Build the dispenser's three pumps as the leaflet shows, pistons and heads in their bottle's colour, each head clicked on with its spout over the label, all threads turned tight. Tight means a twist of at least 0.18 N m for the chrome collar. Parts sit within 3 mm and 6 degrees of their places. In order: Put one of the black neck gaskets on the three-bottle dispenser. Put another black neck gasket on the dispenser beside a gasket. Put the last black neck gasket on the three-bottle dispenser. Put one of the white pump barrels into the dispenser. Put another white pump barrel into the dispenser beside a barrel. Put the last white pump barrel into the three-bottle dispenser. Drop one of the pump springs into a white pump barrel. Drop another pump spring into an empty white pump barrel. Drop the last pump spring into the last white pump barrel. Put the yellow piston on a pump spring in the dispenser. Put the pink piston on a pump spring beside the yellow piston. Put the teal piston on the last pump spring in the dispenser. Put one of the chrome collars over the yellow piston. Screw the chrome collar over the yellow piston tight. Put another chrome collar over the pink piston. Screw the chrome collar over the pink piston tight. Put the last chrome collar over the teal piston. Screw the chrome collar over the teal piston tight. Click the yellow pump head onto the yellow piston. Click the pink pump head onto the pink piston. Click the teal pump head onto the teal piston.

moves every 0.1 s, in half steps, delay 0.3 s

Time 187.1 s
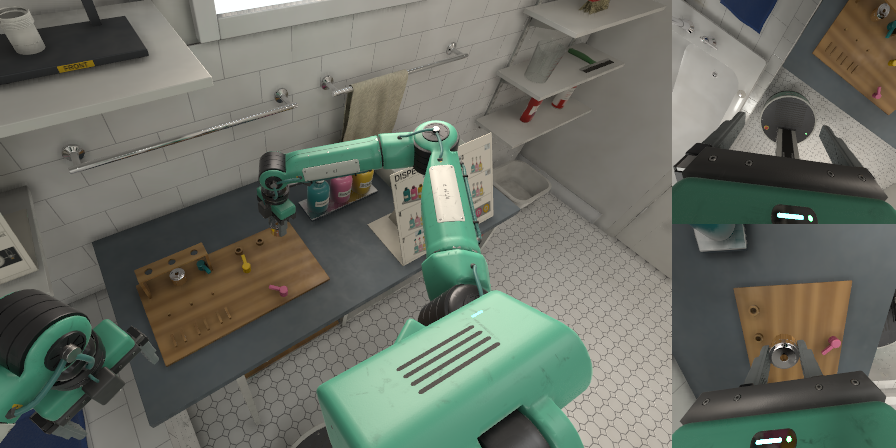C551 R476702406499600499569500428039e568627407 L432647281500600499554501584110e400607195

R563460580502444501500
R563458580502444501500
R563458580501444498500
R561458580501444498500
R561460580501442498500e514496496
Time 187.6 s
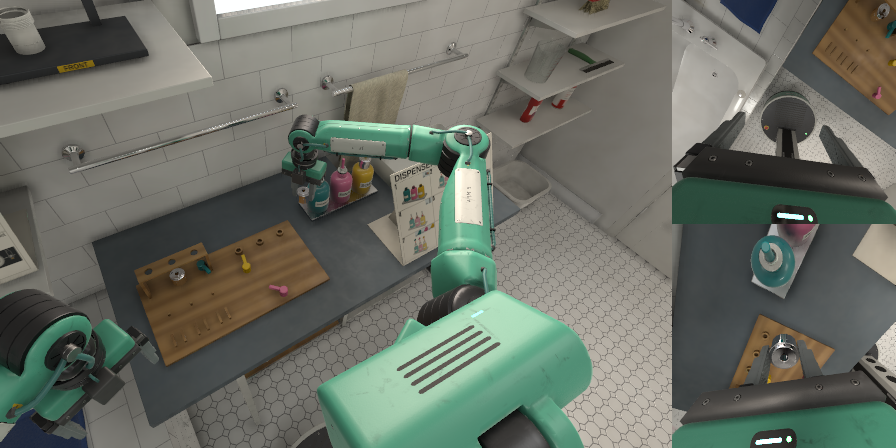C551 R492692429499600499596501471039e583627405 L432647281500600499554501584110e400607195

R563458580502442501500e508488498
R563460580502444501500e503492499
R560476577503446499500e497498501
R554498571501450498500
R536526547501466498500
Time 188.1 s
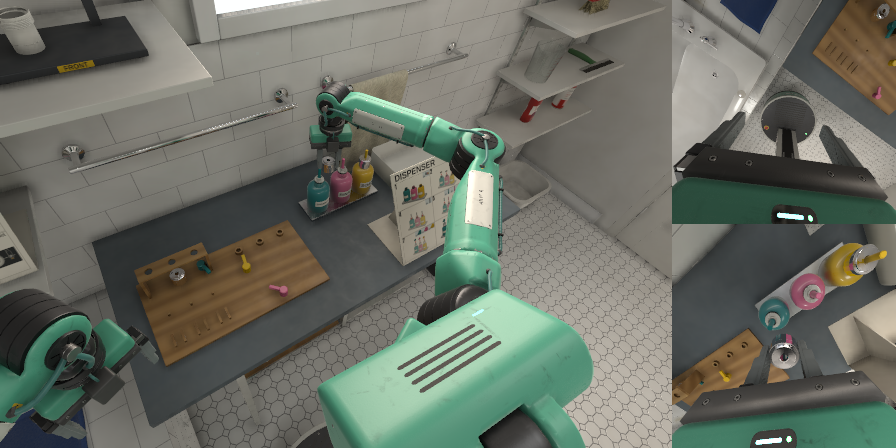C551 R509681451499600499597501523039e590627403 L432647281500600499554501584110e400607195

R516544520503484499500
R505532503
hold
hold
hold
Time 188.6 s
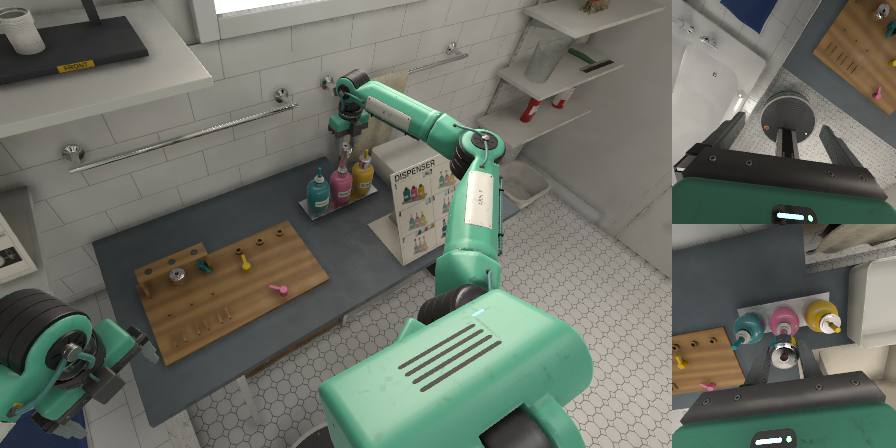C551 R520684467499600500583500556039e590628404 L432647281500600499554501584110e400607195

R498520495
R498542495
R500548496
R500540496
R500532496500506500500
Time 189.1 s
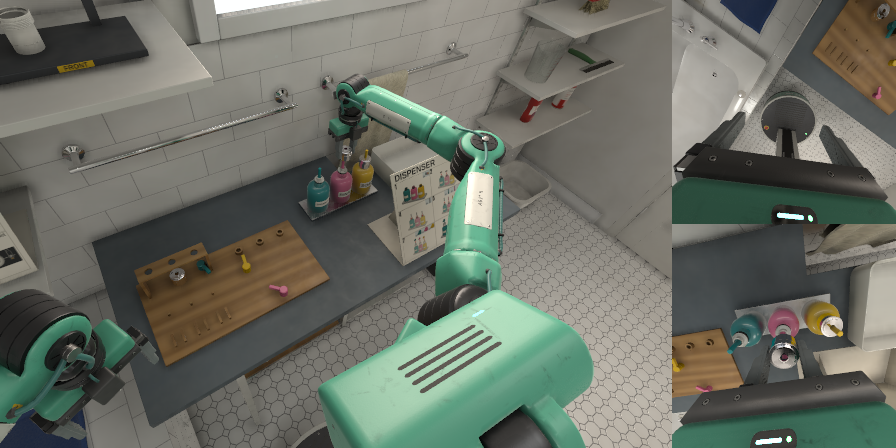C551 R520687467499600500583500556039e590629404 L432647281500600499554501584110e400607195

R501524498500514500500
R501514498500522500500
R501506498500530500500
R499502497500532500500
R500504496502534501500
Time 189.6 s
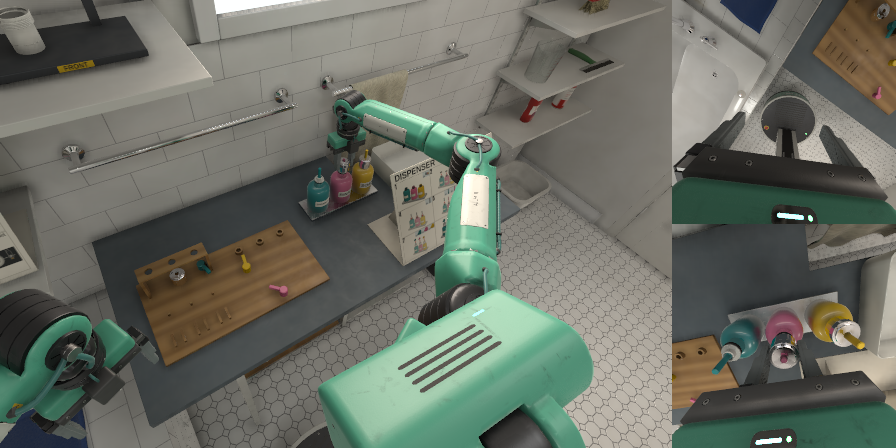C551 R520698467500600500586500552039e590632404 L432647281500600499554501584110e400607195

R500504496502534501500
R502508496498534499500
R502510496497536501500e490494501
R502508496499536502500
R500504496500534500500
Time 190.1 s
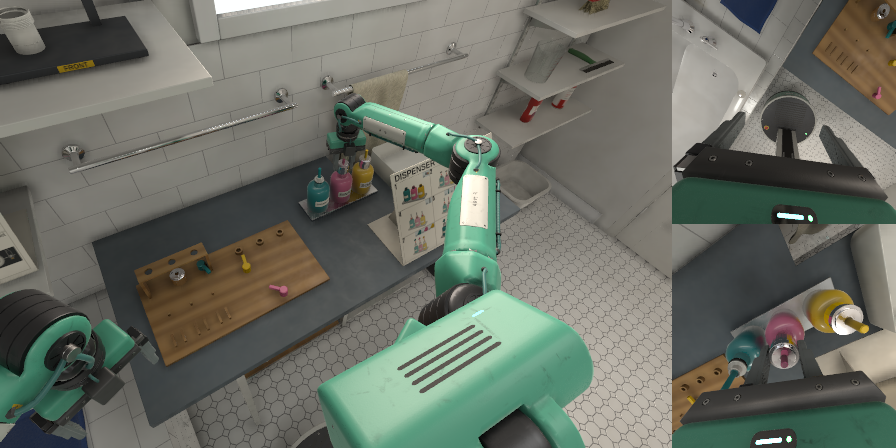C551 R520699467499600501597501525039e590632404 L432647281500600499554501584110e400607195

R500502496500532500500
R500500496500520500500
hold
hold
hold
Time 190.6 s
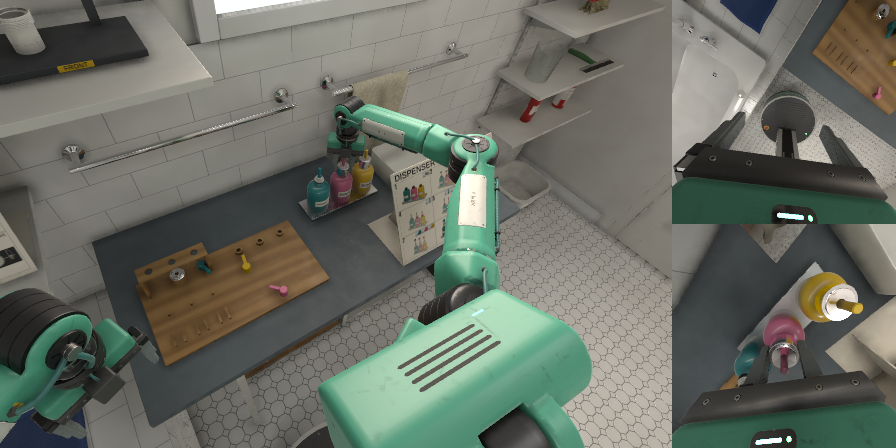C551 R520702467499600500600501493039e589632404 L432647281500600499554501584110e400607195

R500500496500542500500
R500500496500586500500
R500500496500604500500
R500500496500604500500
R500500496500604500500e496496500
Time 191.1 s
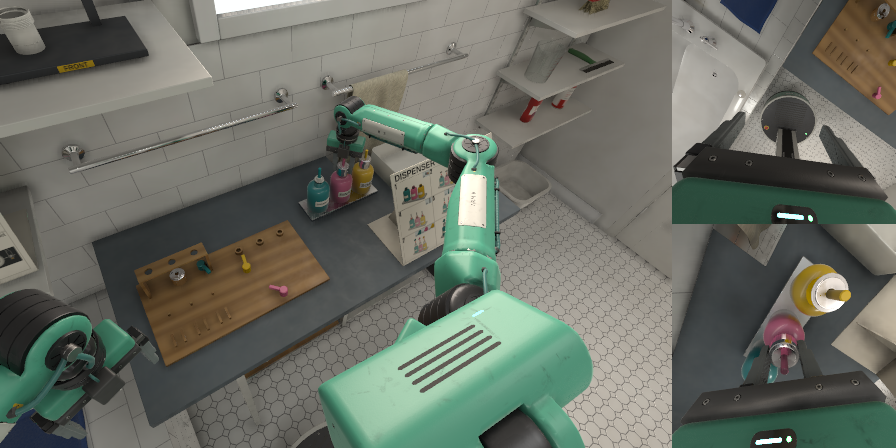C551 R520702467499600500595501469039e589632404 L432647281500600499554501584110e400607195

R500500496500606500500
R500500496500606500500
R500500496500604500500
R500500496500604500500e493492501
R500500496500606500500
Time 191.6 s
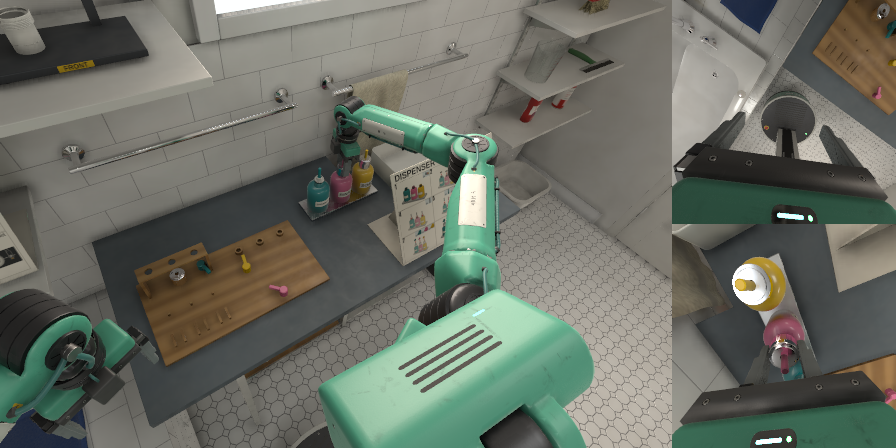C551 R520702467499600500528500404039e589631404 L432647281500600499554501584110e400607195

R500500496500606500500
R500500496500604500500
R500500496500604500500
R500500496500606500500
R500500496500606500500e493492501
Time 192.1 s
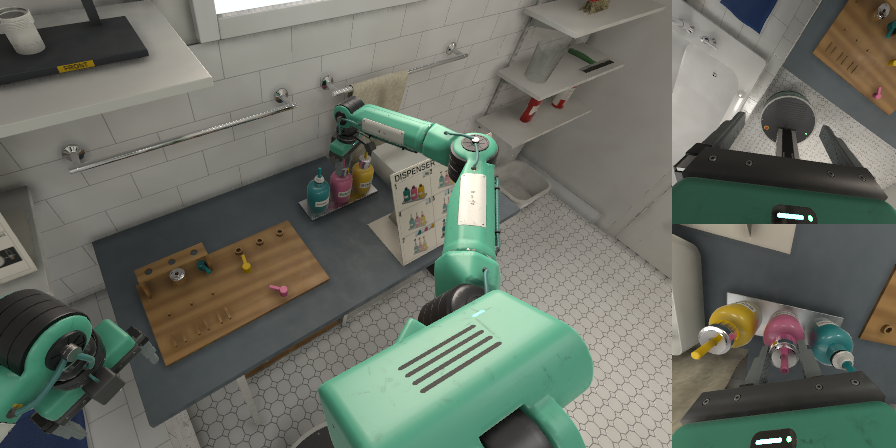C551 R520702467499600500437500423039e588631404 L432647281500600499554501584110e400607195

R500500496500604500500
R500500496500606500500
R500500496500606500500
R500500496500604500500
R500500496500604500500
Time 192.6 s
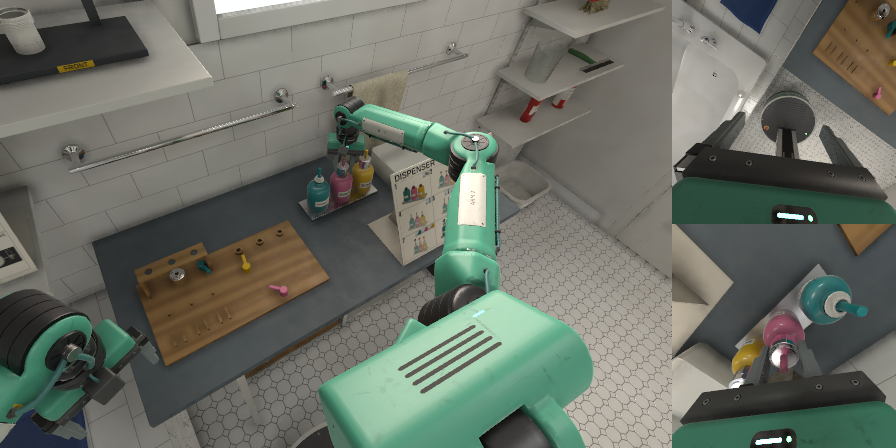C551 R520702467499600500400499508039e588630404 L432647281500600499554501584110e400607195

R500500496500606500500e492496502
R500500496500606500500
R500500496500604500500
R500500496500604500500
R500500496500606500500e493492501
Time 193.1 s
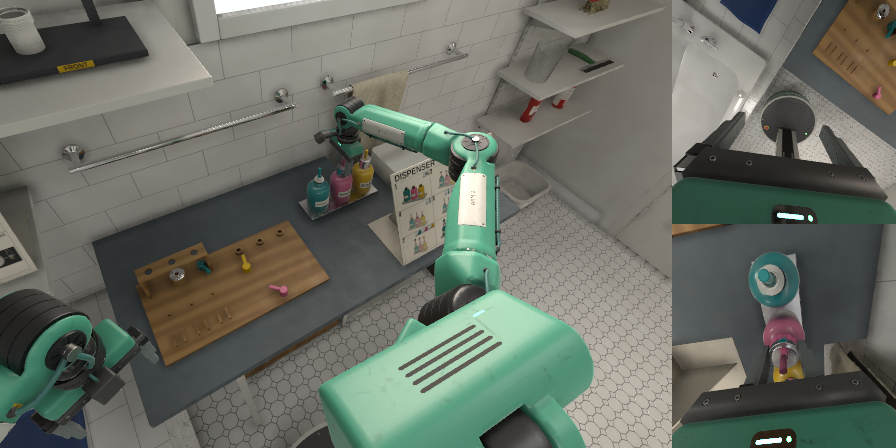C551 R520702467499600500451499587039e588630404 L432647281500600499554501584110e400607195

R500500496500598500500
R500498496500562500500
hold
R500498496500504500500
hold
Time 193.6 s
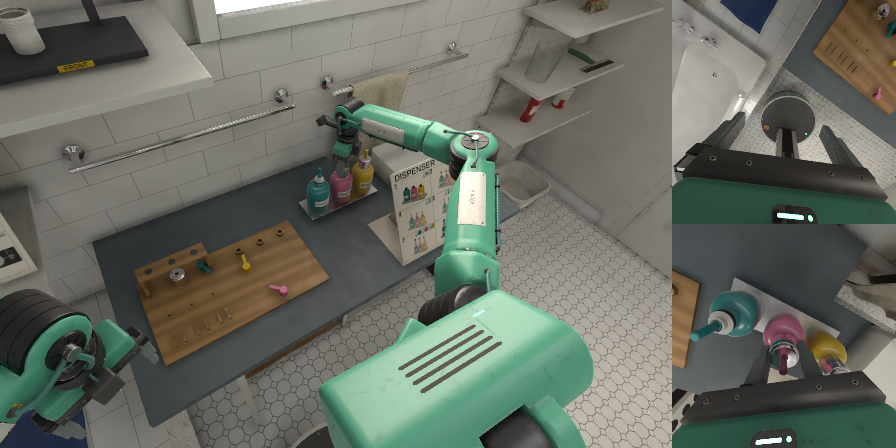C551 R520702467499600500533500594039e588629404 L432647281500600499554501584110e400607195

hold
R500498496500500500510
R500498496500500500508
hold
hold
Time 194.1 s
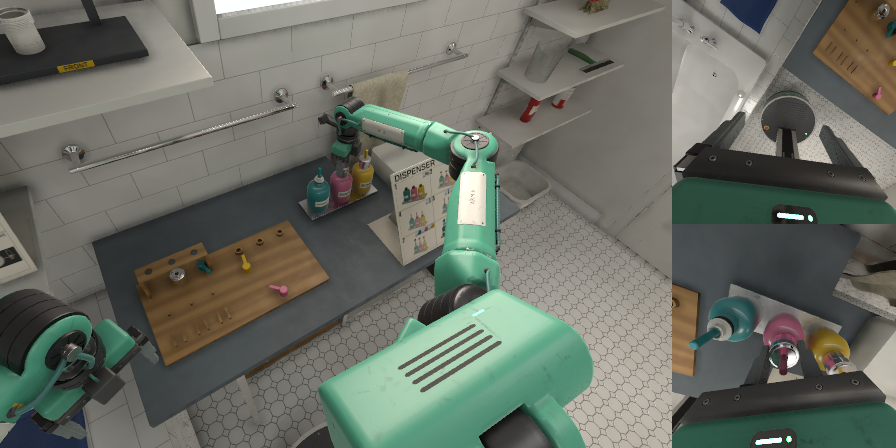C551 R520702467499600500543500590041e588629404 L432647281500600499554501584110e400607195

R501498498500492500500
R501498498500454500500
R499496497500412500500
R502496496500392500500
R502498496500390500500
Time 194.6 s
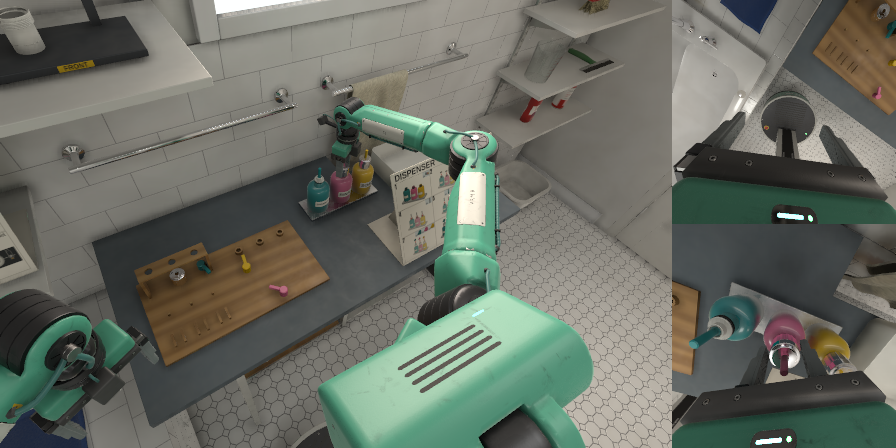C551 R520703467499600500538500593047e588629404 L432647281500600499554501584110e400607195

R501498498500390500500e493496501
R501496498500390500500
R499494497500388500500
R502498496500388500500
R502498496500388500500
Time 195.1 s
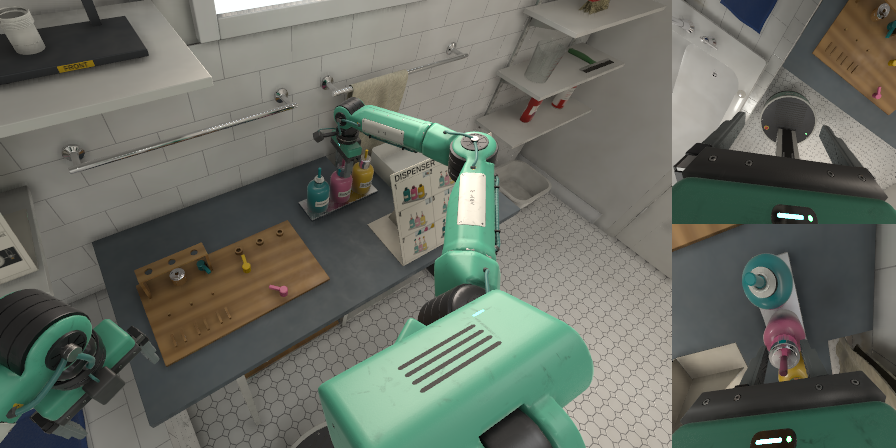C551 R520703467499600500444500583047e588630404 L432647281500600499554501584110e400607195

R501496498500390500500
R499496497501390503500e495496502
R499496497501388503500
R501496498500388500500
R502498496500390500500
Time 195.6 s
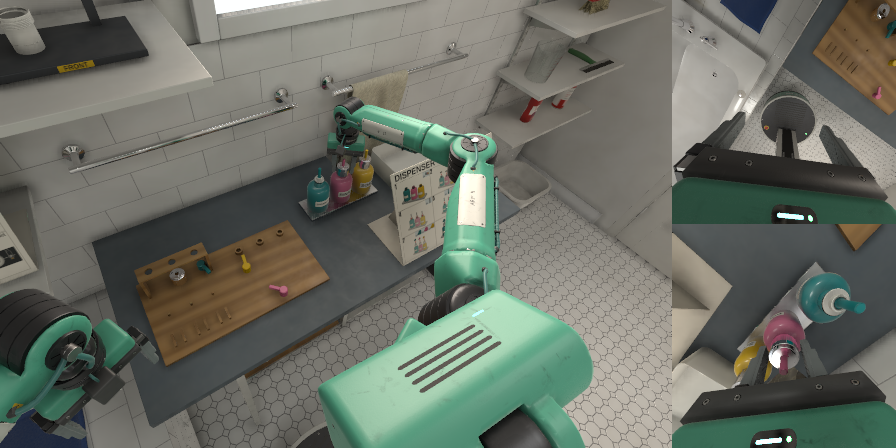C551 R520702467500600500400500494047e588631404 L432647281500600499554501584110e400607195

R500498496500390500500
R502498496502388501500
R501496498502388501500e495498502
R501496498500390500500
R499496497500390500500
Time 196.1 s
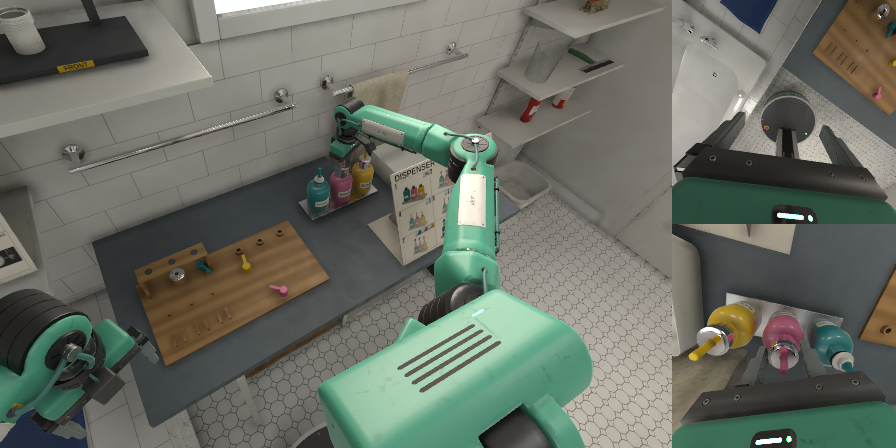C551 R520702467499600500454500411047e589631404 L432647281500600499554501584110e400607195

R501498498500390500500
R501498498500388500500
R500496496500390500500e492498502
R500496496500390500500
R499496497500388500500
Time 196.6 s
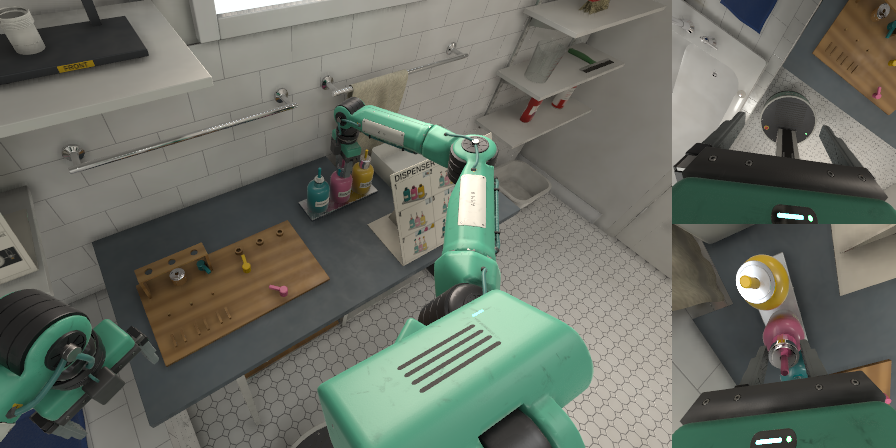C551 R520702467499600500552500414047e589632404 L432647281500600499554501584110e400607195

R501498498500388500500
R501498498500390500500e493494501
R502496496500390500500
R500494496500396500500
R502498496500434500500
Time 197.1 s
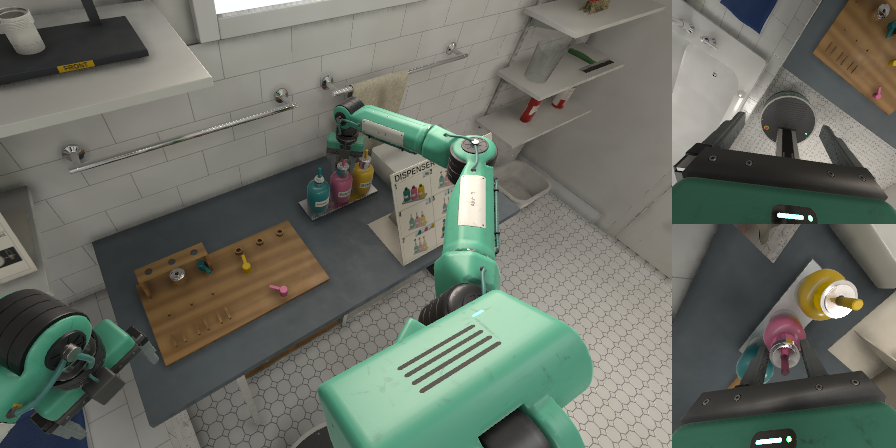C551 R520703467499600500600501501047e589633404 L432647281500600499554501584110e400607195

hold
hold
R501496498500500500487
hold
hold
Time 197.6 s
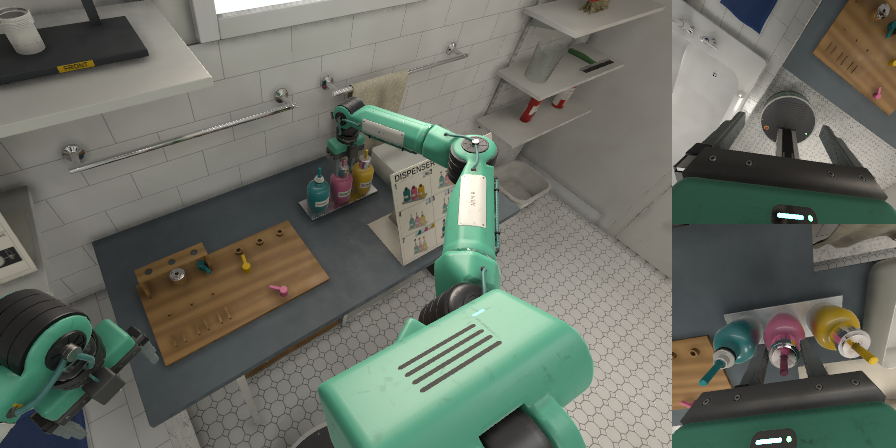C551 R520702467499600500582501557047e589632404 L432647281500600499554501584110e400607195

R500498496
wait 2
R500498496500508500500
R500498496500546500494
R500498496500588500500
R500498496500608500500
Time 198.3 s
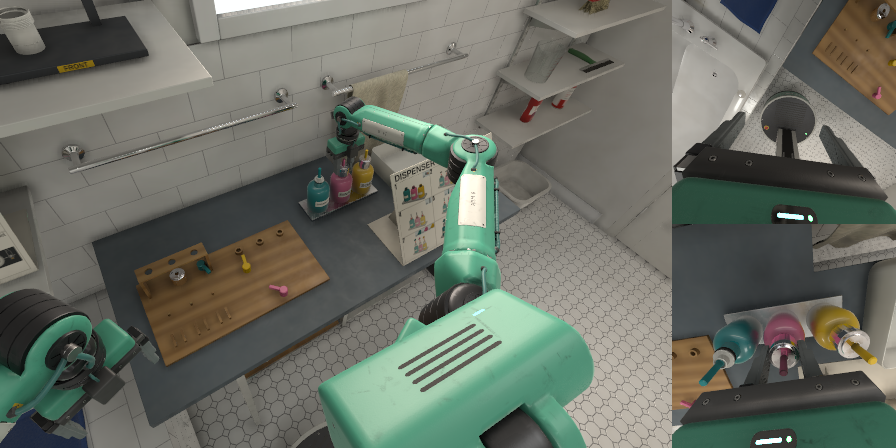C551 R520702467499600500582501557039e589632404 L432647281500600499554501584110e400607195

R500498496500612500500e493492501
R500498496500612500500
R500498496500612500500
R500498496500612500500
R500498496500612500500
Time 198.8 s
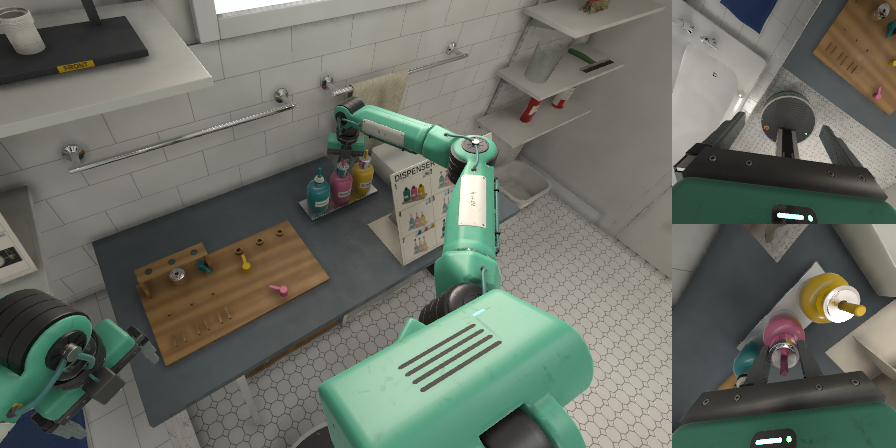C551 R520702467499600500599501487039e589632404 L432647281500600499554501584110e400607195

R500498496500612500500
R500498496500612500500e492496502
R500498496500612500500
R500498496498612499500
R500498496498614499500
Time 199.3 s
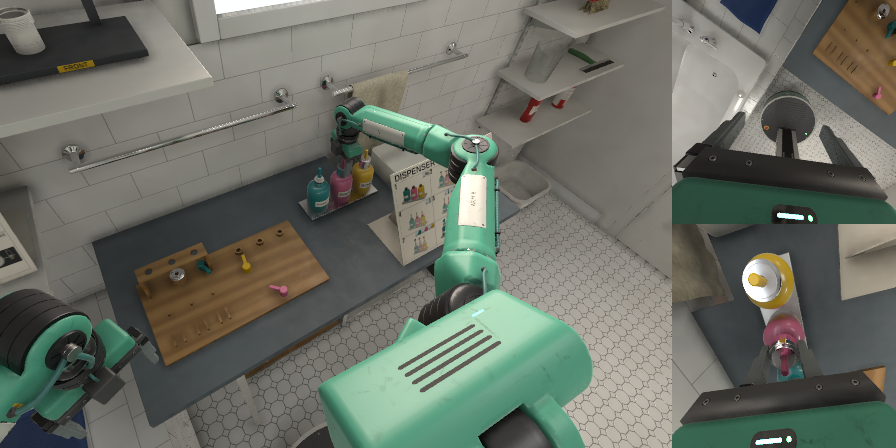C551 R520702467499600500540501408039e589632404 L432647281500600499554501584110e400607195

R500498496500614500500e492496502
R500498496500612500500
R500498496500612500500
R500498496500612500500
R500498496500612500500e493494501
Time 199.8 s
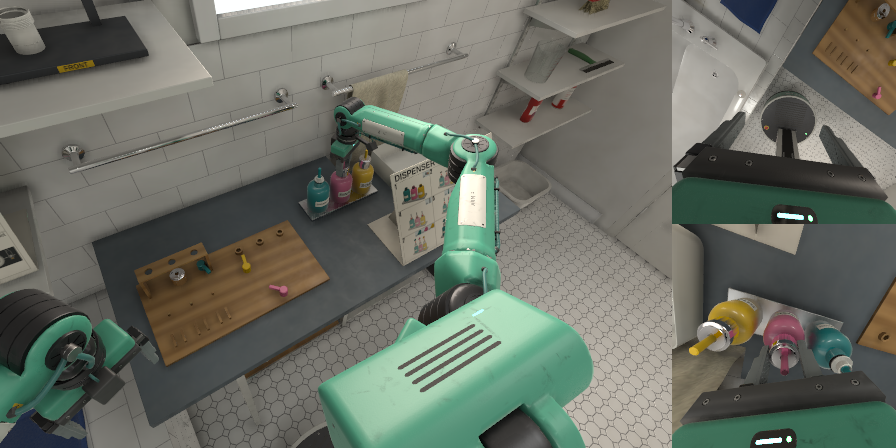C551 R520703467499600500442500419039e589631404 L432647281500600499554501584110e400607195

R500498496500612500500
R500498496500612500500
R500498496500612500500
R500498496500612500500
R500498496500612500500e493494501
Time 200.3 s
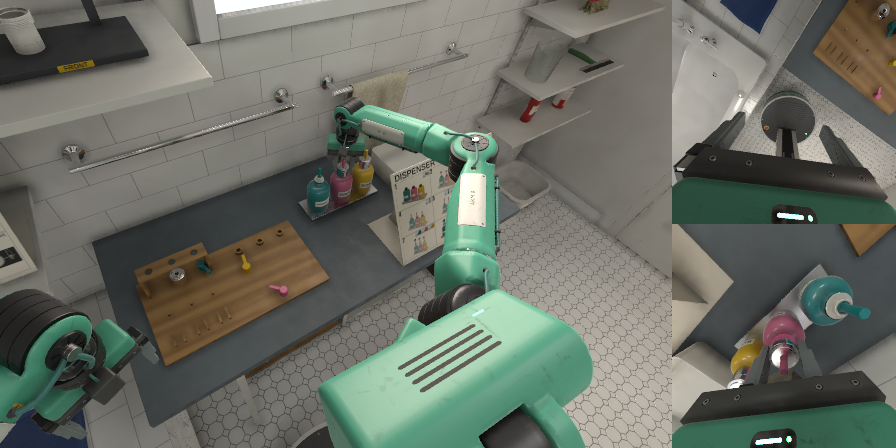C551 R520703467499600500400499508039e588631404 L432647281500600499554501584110e400607195

R500498496500612500500
R500498496500612500500
R500498496500612500500
R500498496500612500500e493492501
R500498496500604500500
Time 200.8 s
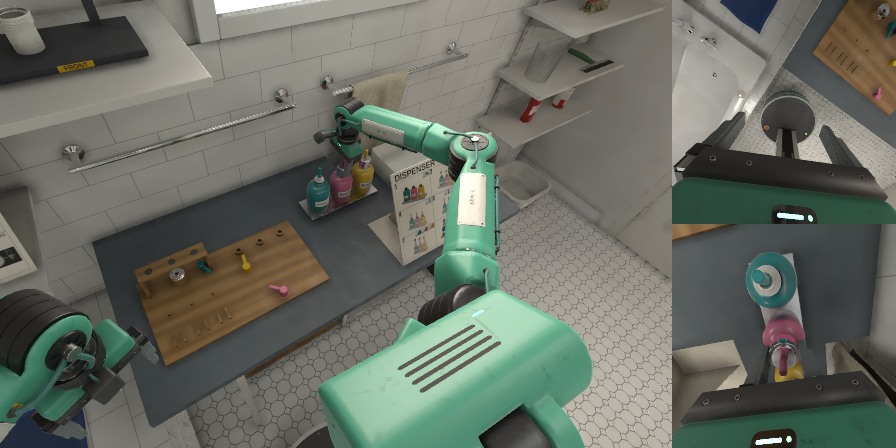C551 R520703467499600500455499589039e588630404 L432647281500600499554501584110e400607195

R500498496500566500500
R500498496500524500500
hold
hold
R502496496
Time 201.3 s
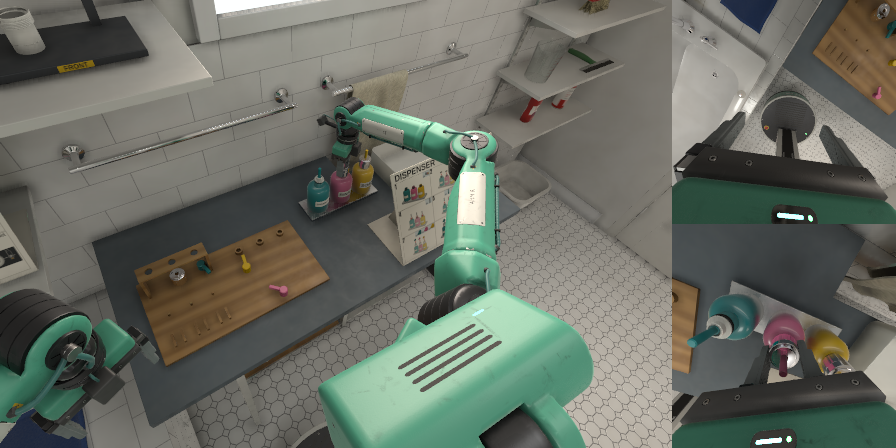C551 R520703467499600500542500591039e588629404 L432647281500600499554501584110e400607195

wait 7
R502496496500500500510
R502496496500500500508
hold
hold
R499498497500490500500
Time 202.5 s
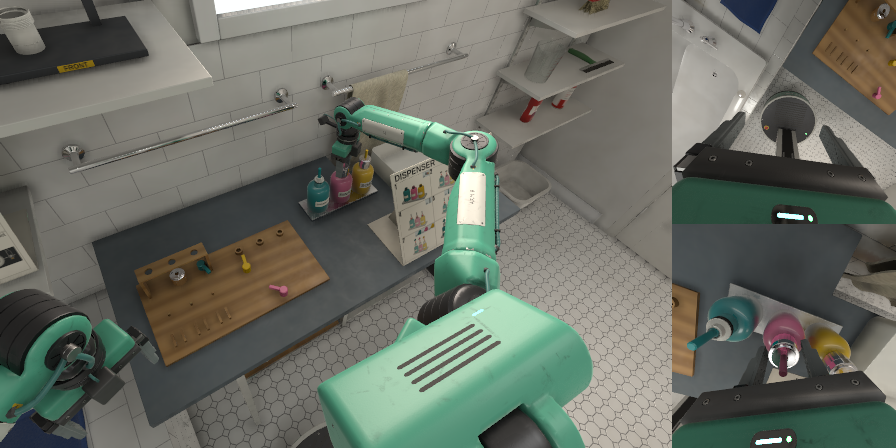C551 R520703467499600500543500590049e588630404 L432647281500600499554501584110e400607195

R499498497500450500500
R499498497500412500500
R501496498500394500500
R501496498500390500500
R500496496502388501500e494498503
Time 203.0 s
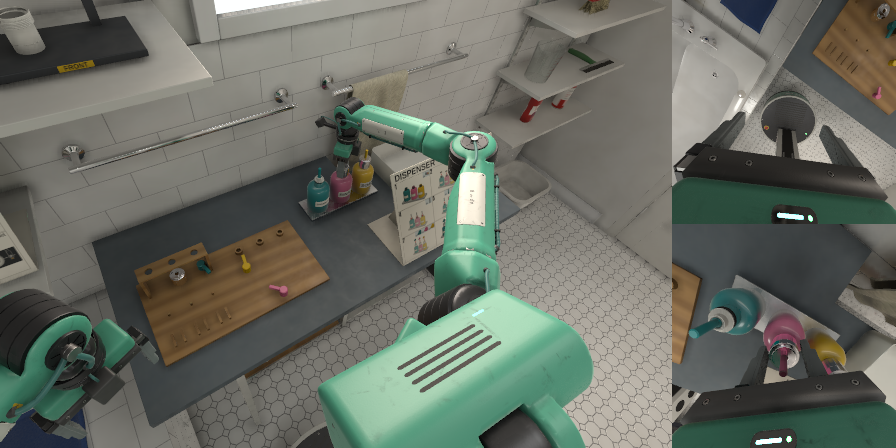C551 R520703467499600500520500598047e588630404 L432647281500600499554501584110e400607195

R502498496502388501500
R501496498500388500500
R501498498500390500500
R500498496500390500500
R500496496500390500500e496498500
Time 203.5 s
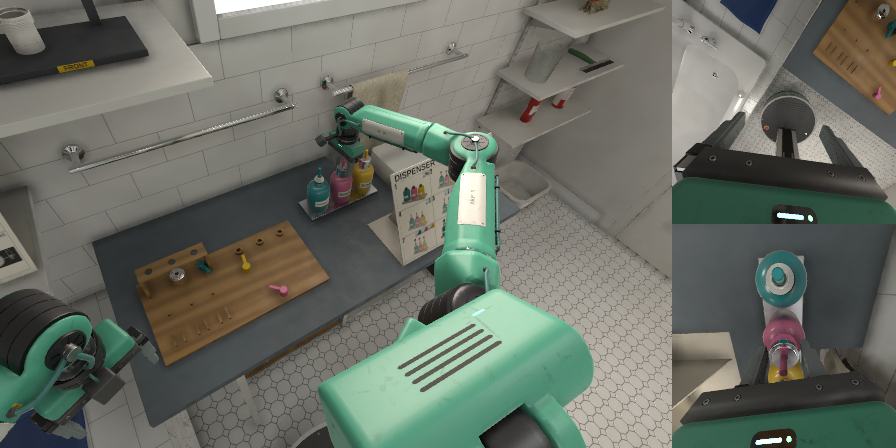C551 R520703467499600500427499568047e588630404 L432647281500600499554501584110e400607195

R501496498500390500500
R501496498500388500500
R502498496500388500500
R501496498501390503500e494498503
R501496498500390500500
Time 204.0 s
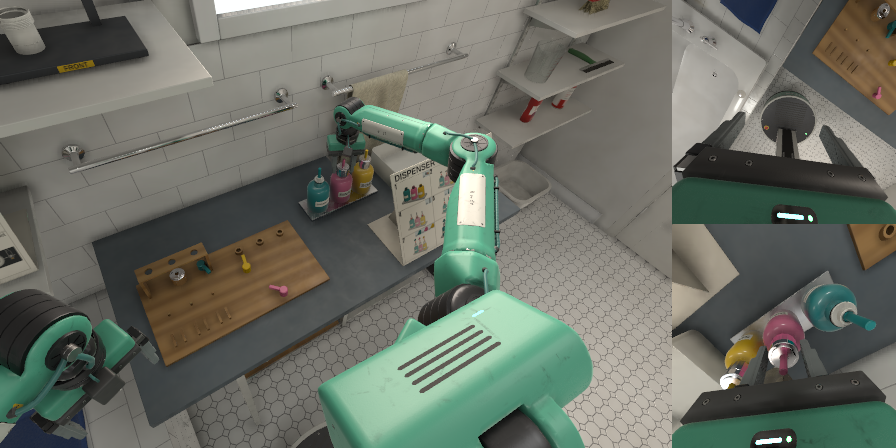C551 R520703467500600500404500473047e588631404 L432647281500600499554501584110e400607195

R499496497500388500500
R500498496500390500500
R502498496502390501500
R501496498500388500500
R501496498500390500500e493496501
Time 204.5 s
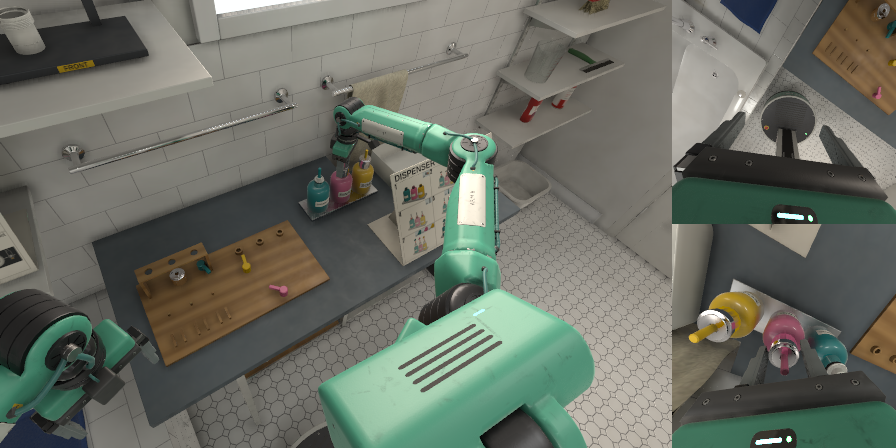C551 R520703467500600500474500403047e588631404 L432647281500600499554501584110e400607195

R499498497500390500500
R499496497500388500500
R502496496500388500500
R502498496500388500500
R502498496500390500500e492496502
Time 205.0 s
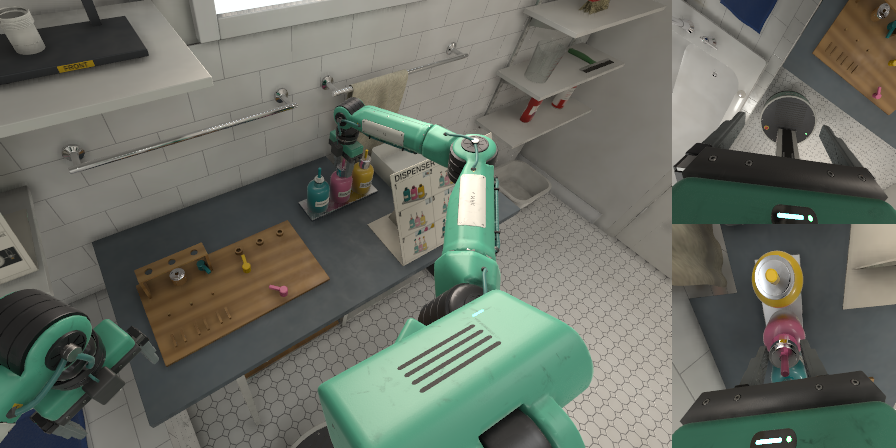C551 R520703467499600500569501428047e589632404 L432647281500600499554501584110e400607195

R499496497500390500500
R499494497500388500500
R501498498500398500500
R501498498500440500500
R502498496500480500500
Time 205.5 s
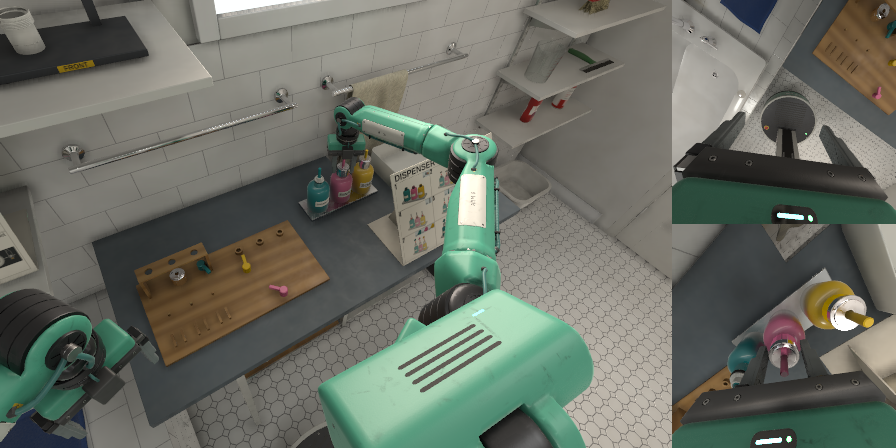C551 R520703467499600500598501522047e589632404 L432647281500600499554501584110e400607195

hold
R499496497500500500487
R499496497
hold
hold
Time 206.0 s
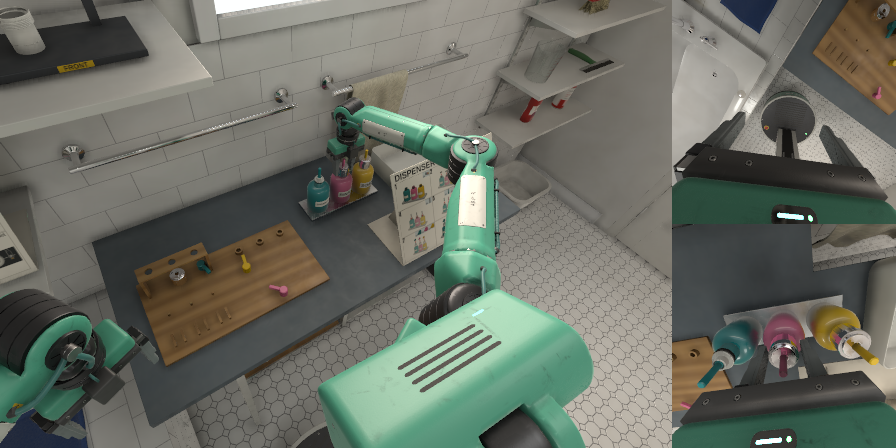C551 R520703467499600500583501556047e589633404 L432647281500600499554501584110e400607195

R502496496500510500500
R502496496500550500493
R502496496500590500504
R502496496500608500500e492496502
R500496496500610500500
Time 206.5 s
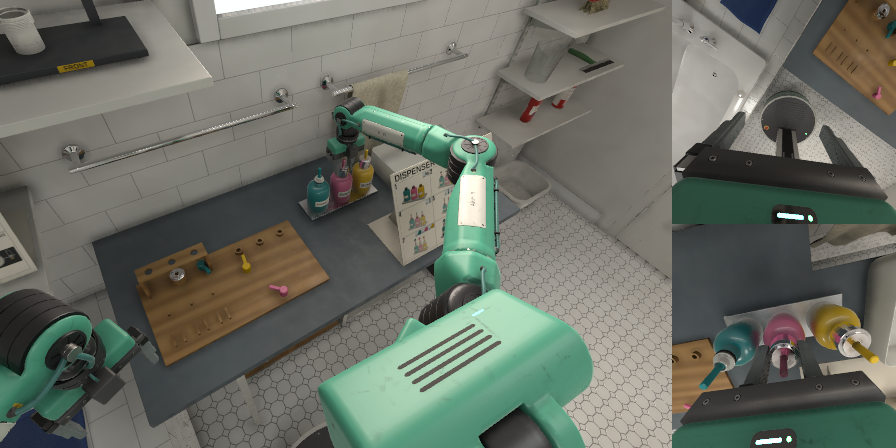C551 R520703467499600500586501550039e589633404 L432647281500600499554501584110e400607195

R500496496500610500500
R500496496500610500500
R500496496500612500500e489492503
R500496496500612500500
R499496497500610500500
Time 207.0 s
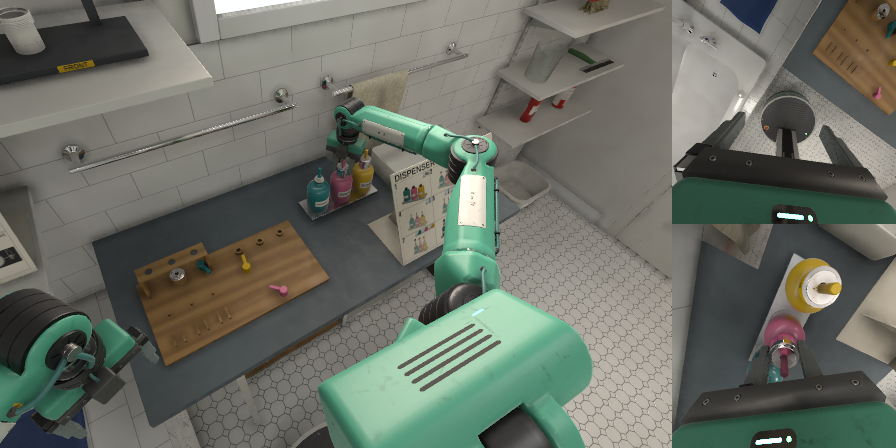C551 R520703467499600500589501455039e589632404 L432647281500600499554501584110e400607195

R499496497500612500500
R501496498500612500500
R501496498500612500500
R499496497500612500500e489494503
R499496497500610500500
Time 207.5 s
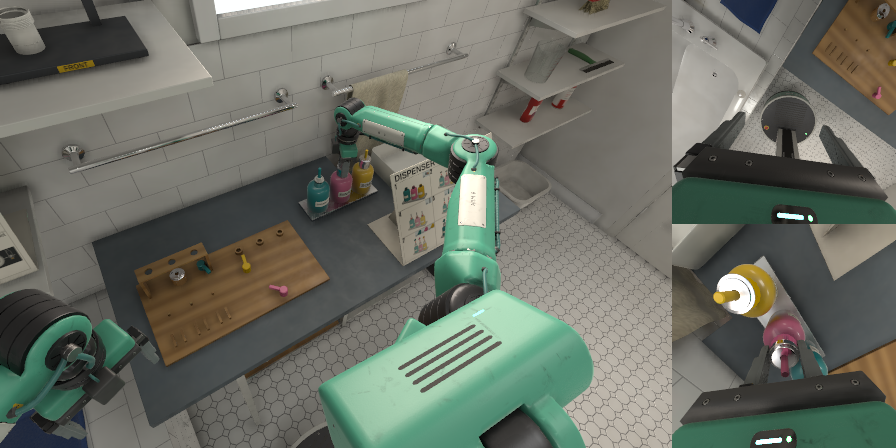C551 R520703467499600500507500400039e589632404 L432647281500600499554501584110e400607195

R499496497500610500500
R501496498500610500500
R501496498500612500500e493494501
R501496498499612502500
R501496498499610502500
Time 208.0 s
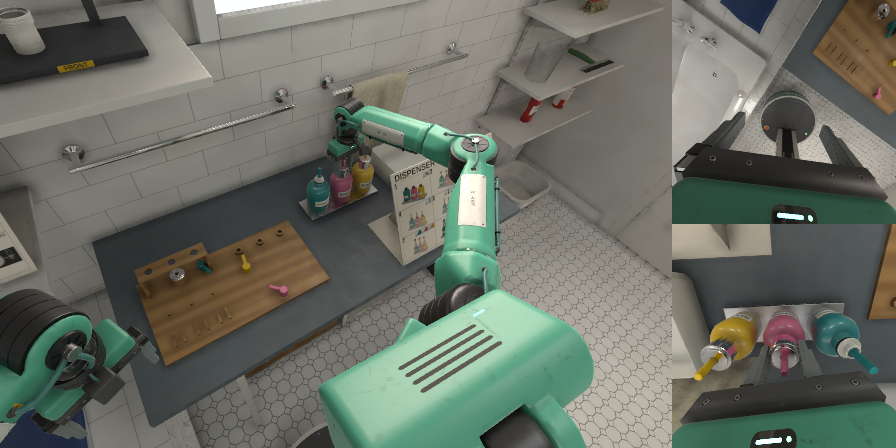C551 R520703467499600501418500442039e589631404 L432647281500600499554501584110e400607195

R501496498500610500500
R501496498500612500500
R501496498500612500500e493494501
R501496498500612500500
R501496498500612500500
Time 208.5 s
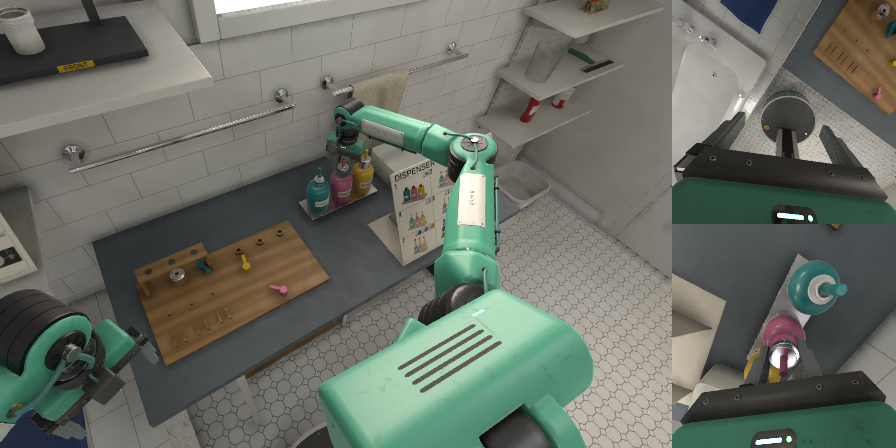C551 R520703467499600500408500540039e588631404 L432647281500600499554501584110e400607195

R501496498500610500500
R501496498500610500500e493494501
R501496498500612500500
R501496498500602500500
R502496496500560500500
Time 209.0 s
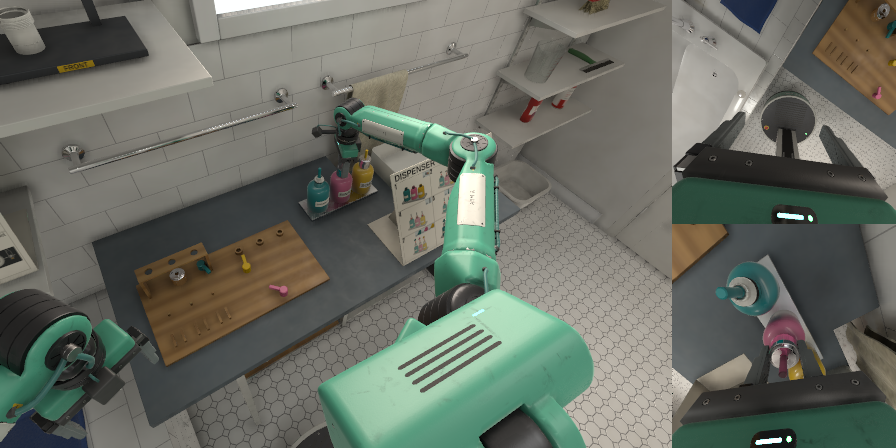C551 R520703467499600500477500597039e588631404 L432647281500600499554501584110e400607195

R502496496500520500500
hold
hold
hold
hold
